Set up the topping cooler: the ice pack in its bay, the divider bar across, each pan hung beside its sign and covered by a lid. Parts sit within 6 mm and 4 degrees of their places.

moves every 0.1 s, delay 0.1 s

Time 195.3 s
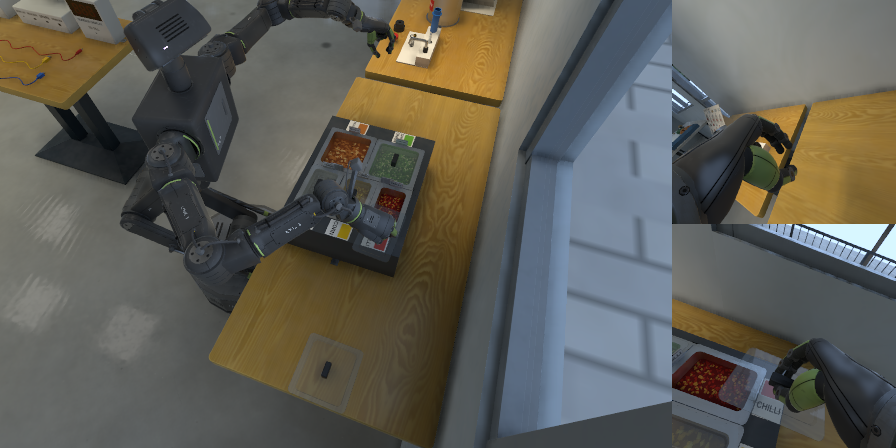C558 R531715389516593533591499459011t515535624i524561625m506561624r490542556l478541551e433685345 L542701556527596495409525468024t515473624i524433625m506433625r490459566l479461560e446684593

R516492551499498500500t501513496r500501499l500501500e535491526
R515494548e531492526
R511505537499499499500e525500522
R507515524e514506513
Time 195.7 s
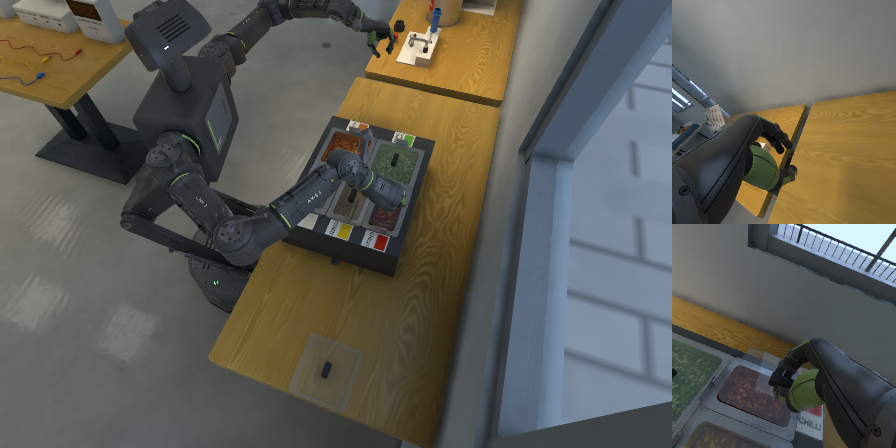C558 R539713410514594532592499462011t515534624i524561625m506561624r490543556l478542551e448682356 L542702556528596495409525468024t515473624i524433625m506433625r490459566l479461560e446684593

R503514511500499500500
R500507502
hold
hold
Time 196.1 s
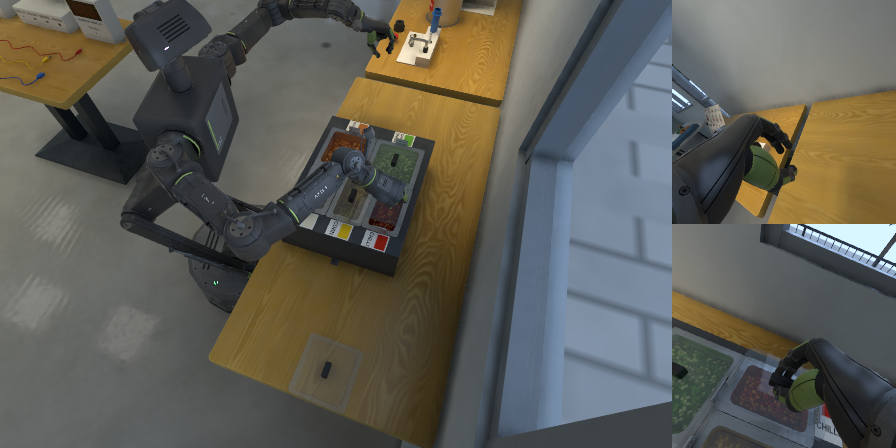C558 R540718415514594532593499463011t515534624i524560625m506561624r490543556l478542551e452684359 L542701556528596495409525468024t515473624i524433625m506433625r490459566l479461560e446684593

hold
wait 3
R498499498
hold
hold
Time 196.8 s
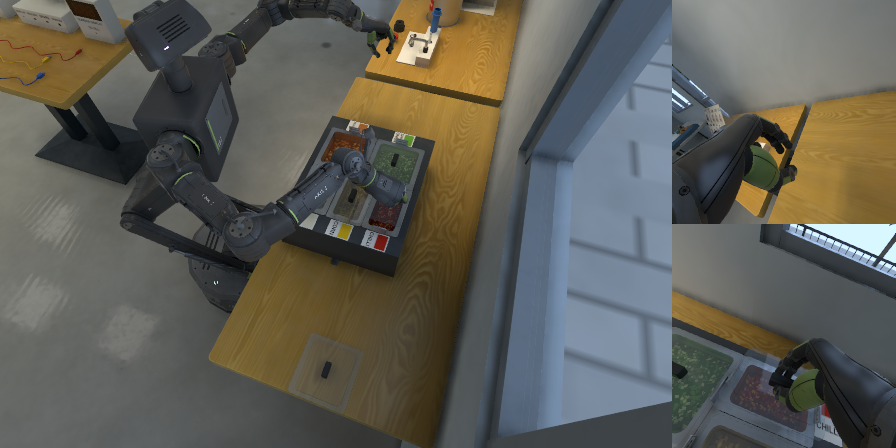C558 R540718415514594532593499463011t515534624i524560625m506561624r490543556l478542551e452684359 L542702556528596495409525468024t515473624i524433625m506433625r490459566l479461560e446684593

hold
R497504499501500499500
R496510499503499498500
R496514499
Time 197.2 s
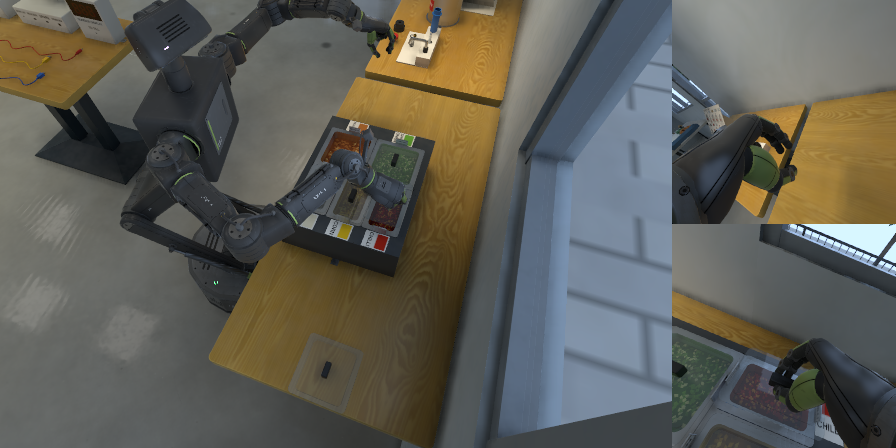C558 R539720415515593533593498463011t515534624i524560625m506561624r490543556l478542551e451684359 L542702556528596495409525468024t515473624i524433625m506433625r490459566l479461560e446684593

R498513499
R499508500
R499503500
hold
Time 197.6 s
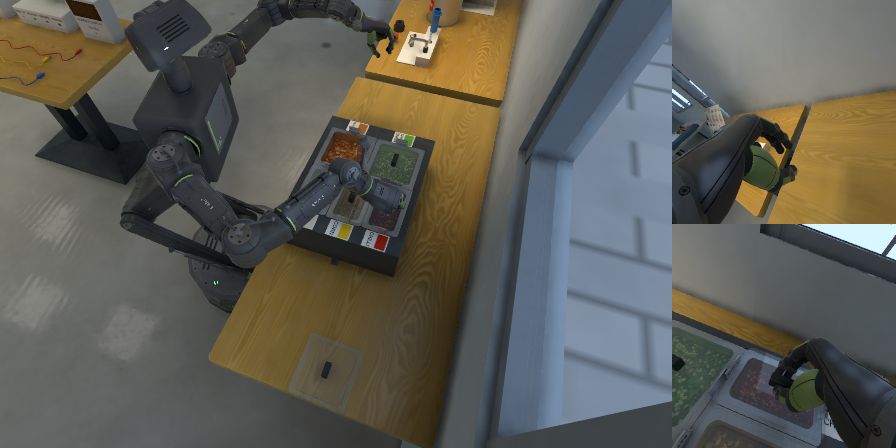C558 R539725414515593534593498463011t515534624i524560625m506561624r490543556l478542551e450688357 L542702556528596495409525468024t515473624i524433625m506433625r490459566l479461560e446684593

hold
R499499499
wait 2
R499499500
R499501500501500500500
R498505500
R498508500
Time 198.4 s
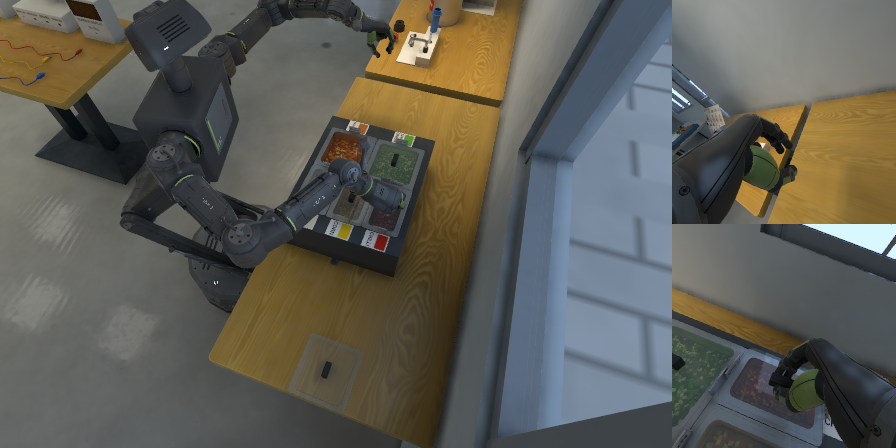C558 R539725415515593535593499463011t515534624i524560625m506561624r490543556l478542551e450688357 L542701556528596495409525468024t515473624i524433625m506433625r490459566l479461560e446684593

R499507500
hold
R499500499
hold
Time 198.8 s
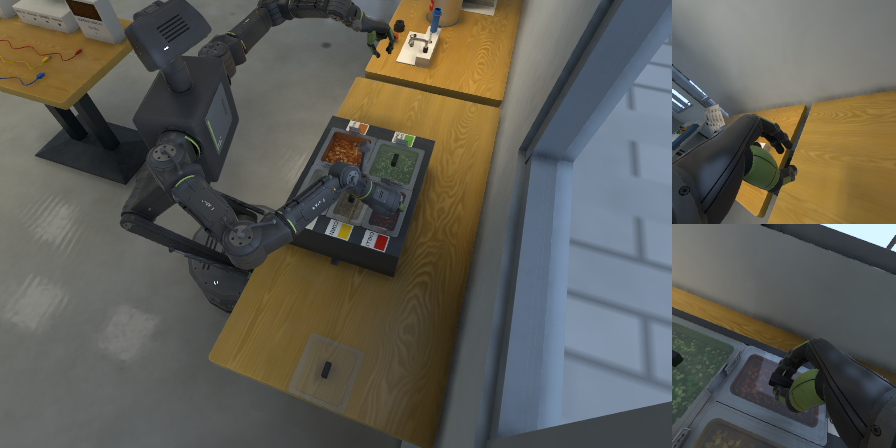C558 R539728415515592535593499463011t515534624i524560625m506561624r490543556l478542551e450690357 L542702556528596495409525468024t515473624i524433625m506433625r490459566l479461560e446684593

hold
Rt500507498i499496499m500496498
Rt500500499i500499500m500499500
Rt500498500i500502500m500502500
Rt500496500i500504500m500504500
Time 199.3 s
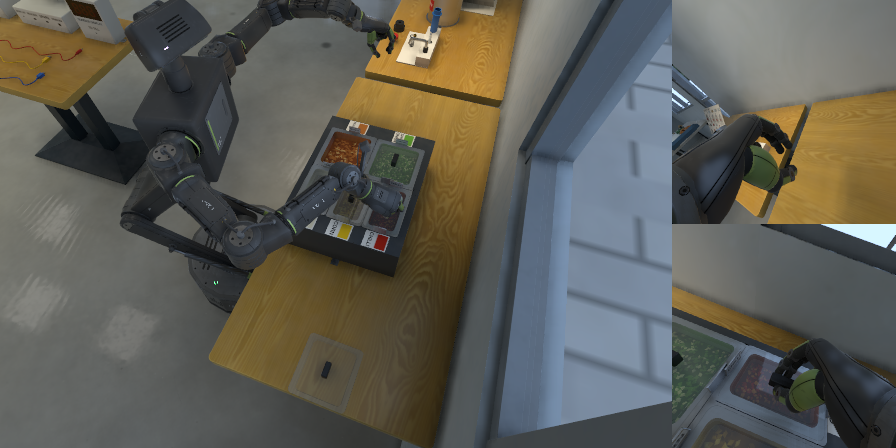C558 R539728415515592535593499463013t514533624i524561625m506561625r490543556l478542551e450690357 L542702556528596495409525468024t515473624i524433625m506433625r490459566l479461560e446684593

Ri500504500m500504500
hold
Rt500497500i500502500r500498504l501498503
Rm500501500r500499504l500499503
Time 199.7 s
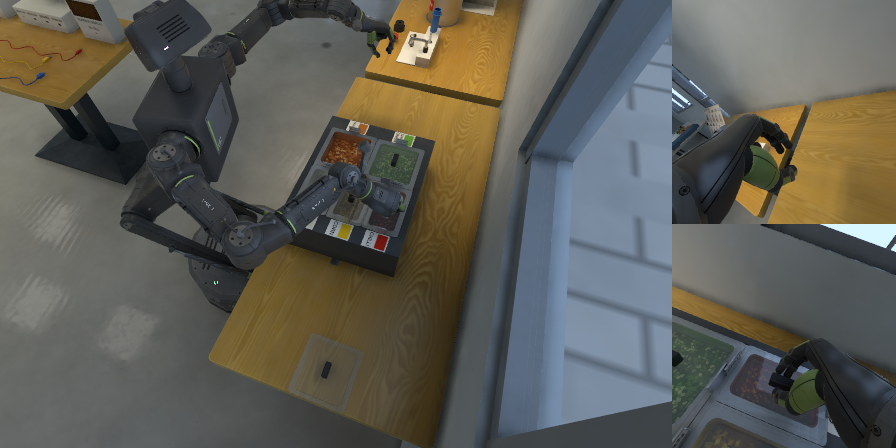C558 R539728415515592535593499463020t514530624i524565625m506565625r490543556l478542551e450690357 L542701556528596495409525468024t515473624i524433625m506433625r490459566l479461560e446684593

R499495500i500501500r500498507l500499504
R499488500i500501500r500499505l500499502
R499480500r500500504l501498504
R499474499m500501500r500500502
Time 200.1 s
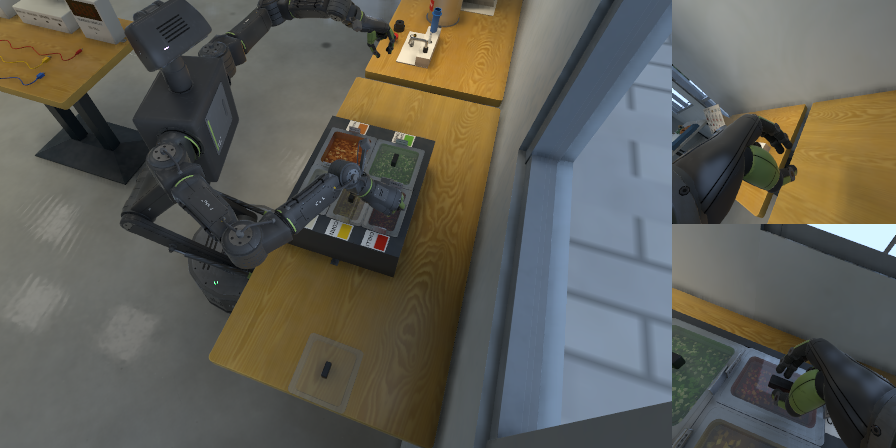C558 R539725415515592535593499463023t514528624i524566625m506566625r490540563l478540555e450689357 L542702556528596495409525468024t515473624i524433625m506433625r490459566l479461560e446684593

R499478499t501499501m500501501r500500502l501499504
R499488499r500500502l500500502
Rr500500502
hold
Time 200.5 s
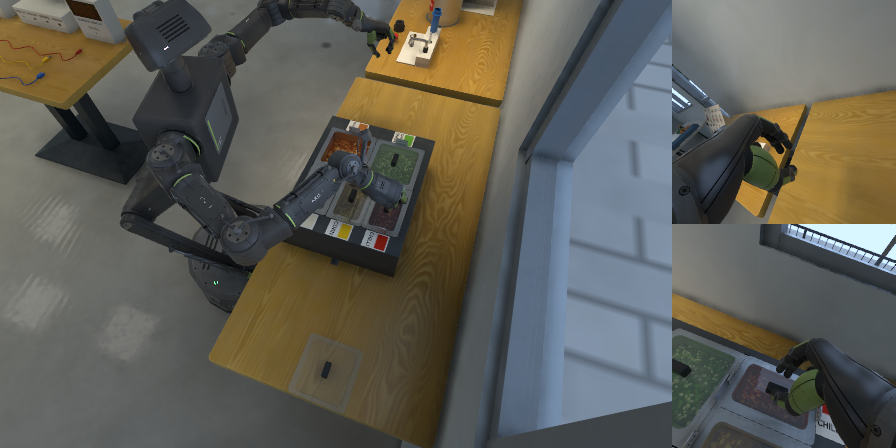C558 R539718415515592535593499463025t515527625i524567625m506567626r490541565l479539559e450686358 L542701556528596495409525468024t515473624i524433625m506433625r490459566l479461560e446684593

R499500500
R498494496t500497500i500503501m500503500e499495499
R495485490e494490495
R490486478i500503500
R484500464
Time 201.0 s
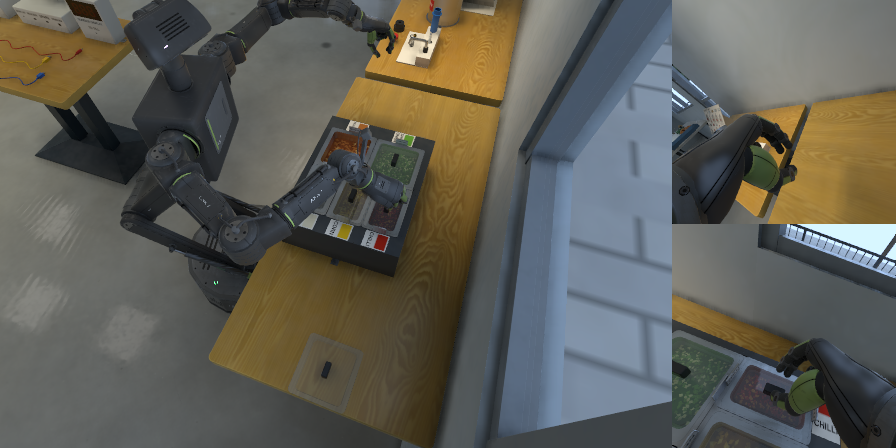C558 R538715413515592535593499463029t515525625i524569626m506569626r490540566l478539559e449683357 L542701556528596495409525468024t515473624i524433625m506433625r490459566l479461560e446683593

R481509454
R479514451500500501500
R479514452
R480514453
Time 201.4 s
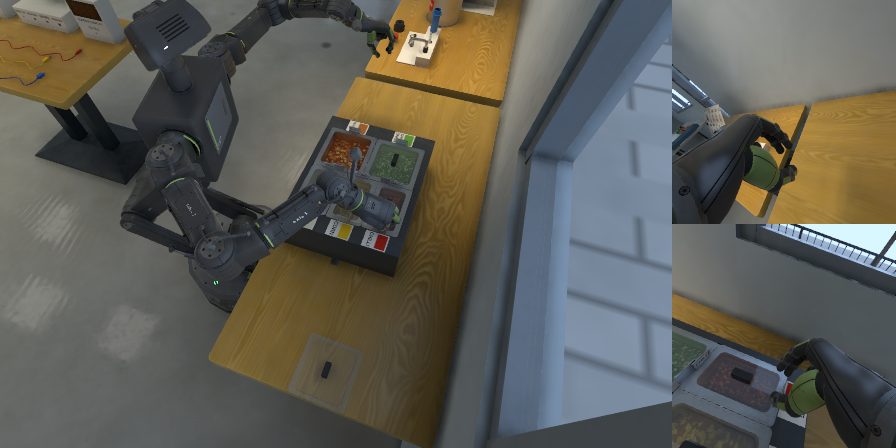C558 R531718395515593535593499463031t515524625i524570625m506570626r490540566l478539559e436686347 L542701556528596495409525468024t515473624i524433625m506433625r490459566l479461560e446684593

R479514453
R479514453e466500485
R479514453500500501500e468499489
R480513452
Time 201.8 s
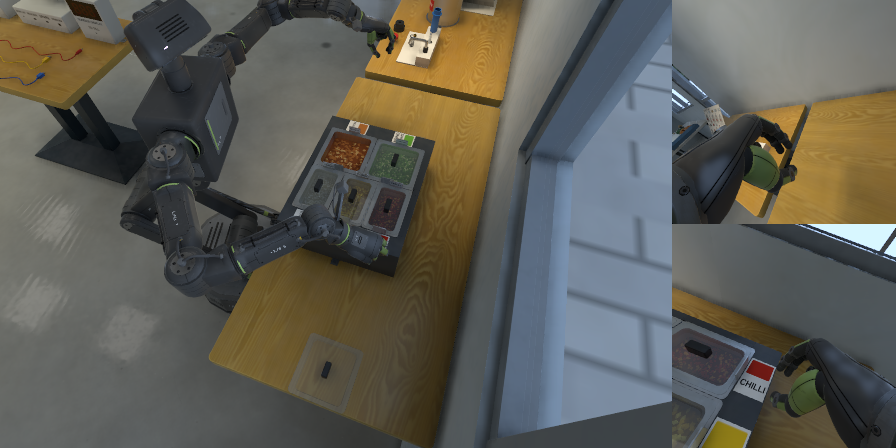C558 R522725375515593535593499463031t515524625i524570625m506570626r490540566l478539559e421688340 L542701556528596495409525468024t515473624i524433625m506433625r490459566l479461560e446684593

R479515453
R479514453
R479513453500499501500
R479513454
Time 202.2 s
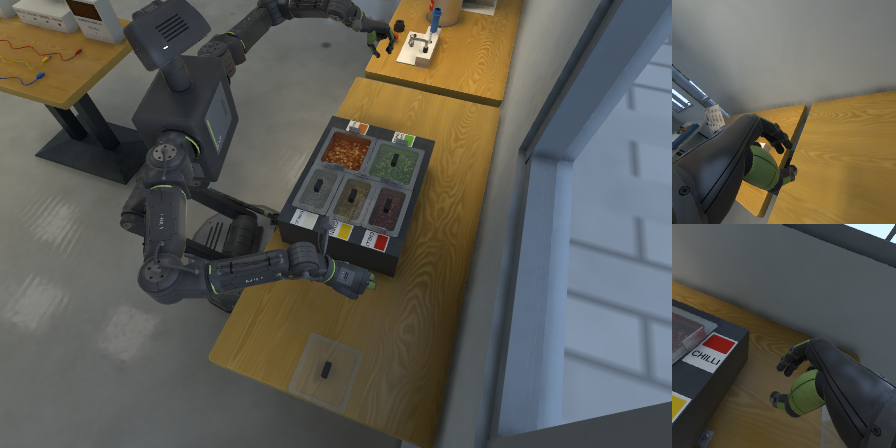C558 R514731355515593535593499463031t515524625i524570625m506570626r490540566l478539559e409689337 L542701556528596495409525468024t515473624i524433625m506433625r490459566l479461560e446684593

R480514454
R480514454
R479513454500500500500
R479514454
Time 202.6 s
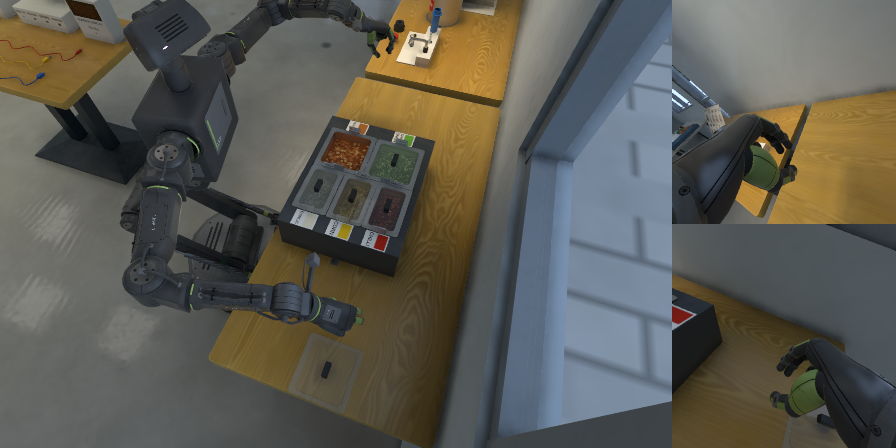C558 R507737337514593535593500464031t515524625i524570625m506570626r490540566l478539559e401690336 L542701556528596495409525468024t515473624i524433625m506433625r490459566l479461560e446684593

R479513454
R480513455
R482516461
R487520472
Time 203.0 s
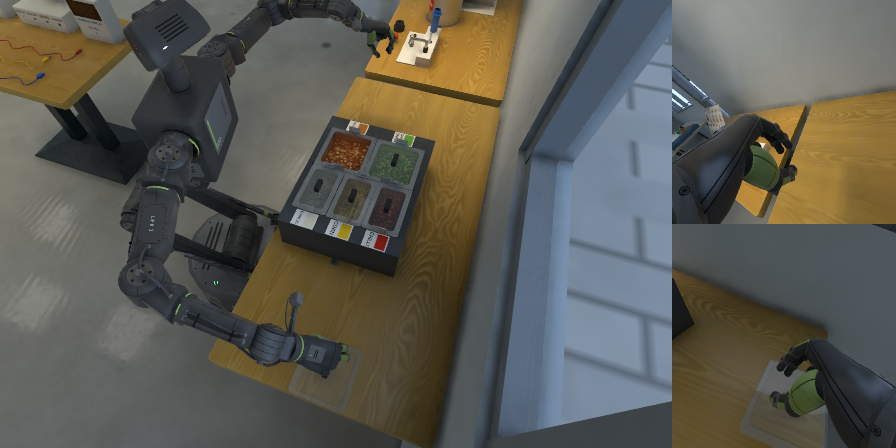C558 R497743314514593535593500463031t515524625i524570625m506570626r490540566l478539559e400691336 L542701556528596495409525468024t515473624i524433625m506433625r490459566l479461560e446684593

R492518484
R497511495500500501500
R499503500
hold
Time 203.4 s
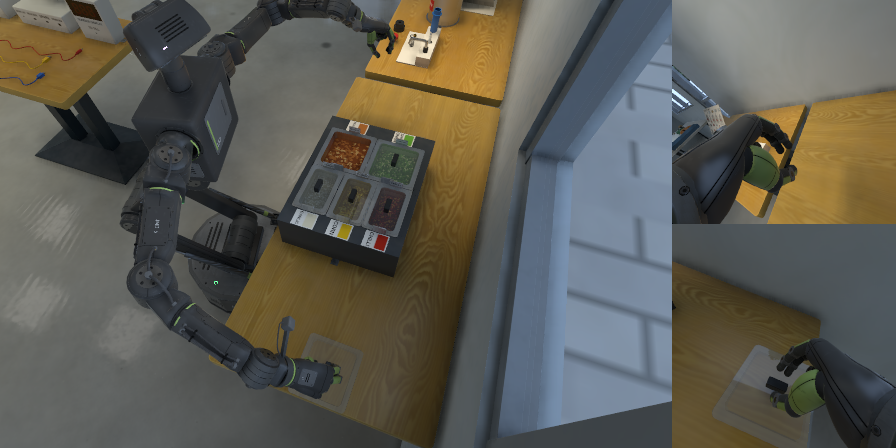C558 R494751305514593535593500463031t515524625i524570625m506570626r490540566l478539559e402693336 L542701556528596495409525468024t515473624i524433625m506433625r490459566l479461560e446684593

hold
hold
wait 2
R500498502
hold
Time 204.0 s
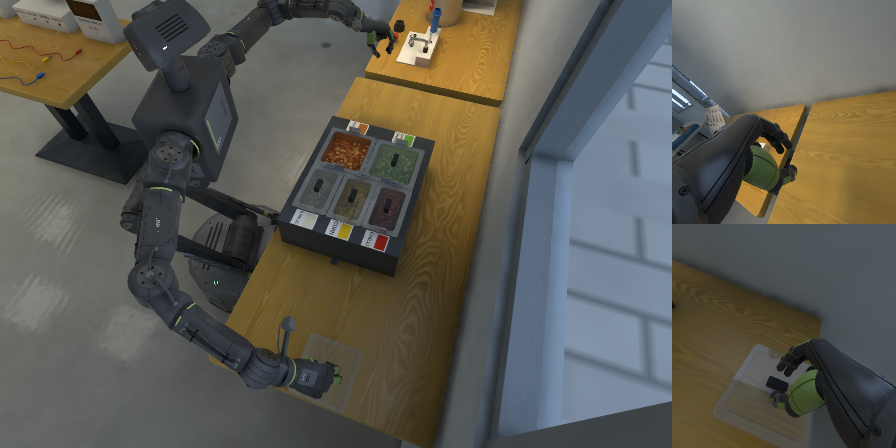C558 R494751305513593535593501463031t515524625i524570625m506570626r490540566l478539559e402693336 L542701556528596495409525468024t515473624i524433625m506433625r490459566l479461560e446684593

hold
hold
R503507500500500498500
R507515499501500496500
R505518500
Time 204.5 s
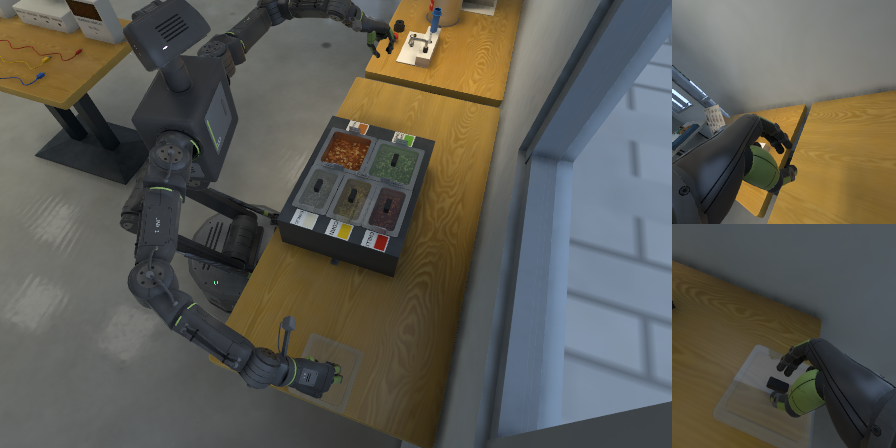C558 R494752306514593535593499463031t515524625i524570625m506570626r490540566l478539559e403693336 L542701556528596495409525468024t515473624i524433625m506433625r490459566l479461560e446684593

R501515500
R499509501e504501500
R499503501e503497500
Re500499500
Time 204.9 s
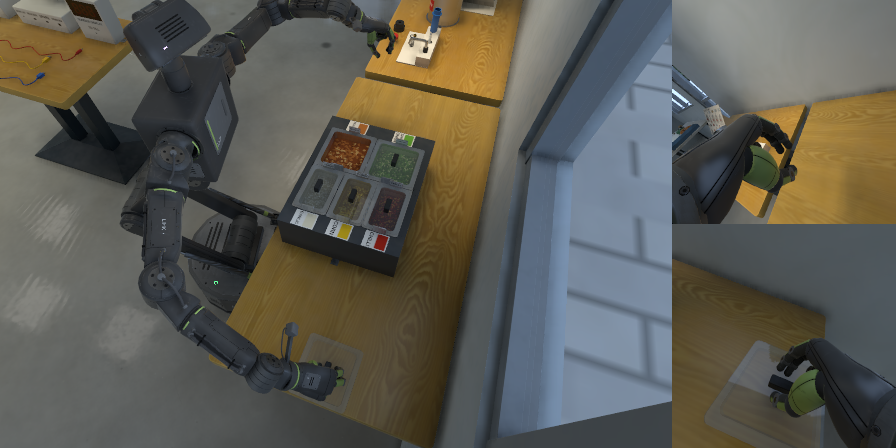C558 R496759305516592536593498463031t515524625i524570625m506570626r490540566l478539559e406696337 L542701556528596495409525468024t515473624i524433625m506433625r490459566l479461560e446684593

hold
R499499500
hold
hold
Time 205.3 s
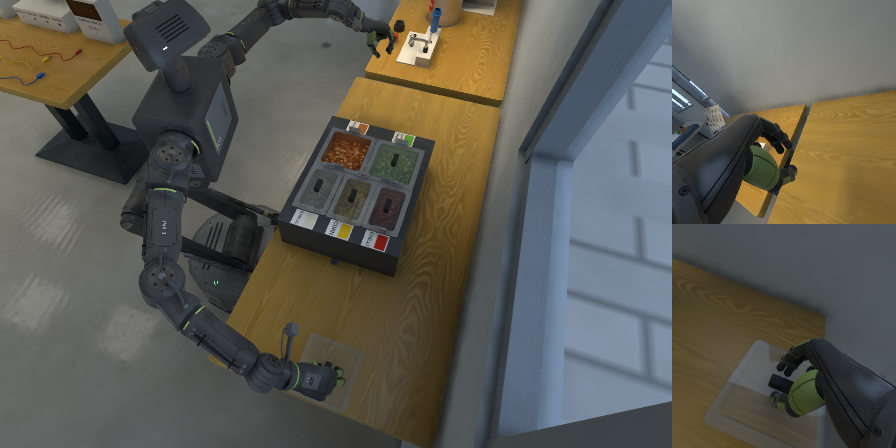C558 R496759305516592535593498463031t515524625i524570625m506570626r490540566l478539559e406696337 L542701556528596495409525468024t515473624i524433625m506433625r490459566l479461560e446684593

Rt500508500i500494500m500493500
Rt500512500i500488500m500487500
Rt500509500i500488500
Rt500506500i500495500m500494500
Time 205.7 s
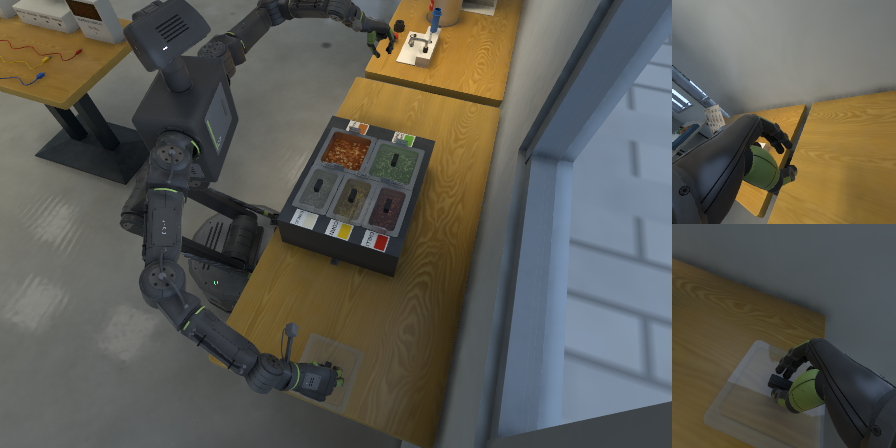C558 R496759305516592535593498463016t515531625i524562626m506562626r490540566l478539559e406696337 L542701556528596495409525468024t515473624i524433625m506433625r490459566l479461560e446684593

Rt500504499m500498499
Rt501511496i499498498m500496497r500500498l501500499
Rt502517494i499494498m500493496r500500497l501501497
Ri499493497
Rt501516494m499492496r500500497
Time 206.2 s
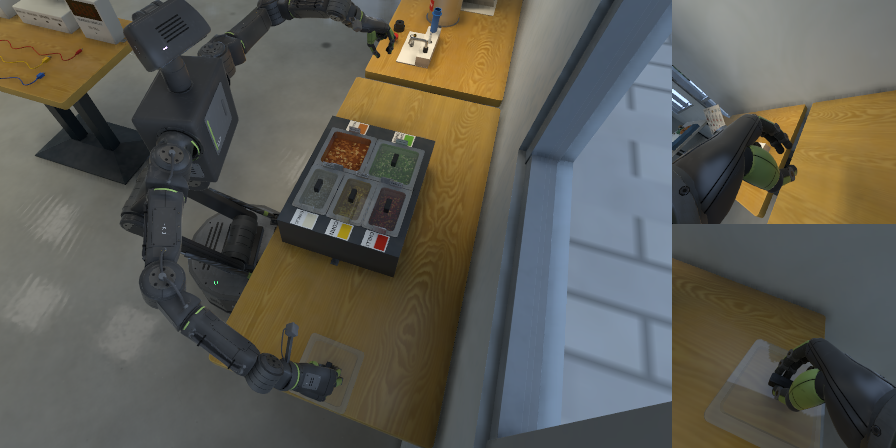C558 R496759305516592535593498463012t515534624i524561625m507560625r490541565l479539558e406696337 L542701556528596495409525468024t515473624i524433625m506433625r490459566l479461560e446684593

Ri498492497m499491496r500500497l500500498
Rl500500498
R499496501r500500497l500501498
R499488501t502516495i499493498l501501498
